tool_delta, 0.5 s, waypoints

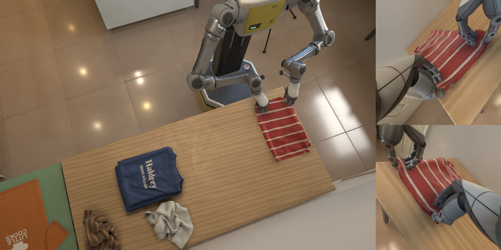R 471 1641 702, 0 100 0, 64 0 -77, 18, tips 15 32 135, 25 66 136, 7 68 135, -11 68 131. L 642 1641 753, 0 100 0, 2 0 100, 21, tips 15 -32 135, 25 -68 135, 7 -69 135, -11 -68 131. Base. Camera 2459, 0 94 33, 100 0 0

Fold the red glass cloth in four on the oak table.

R500504503500500500482t501508499i500488499m500490500r500490500 L499496504500500500479t501496499i500510500m500508500r500510500
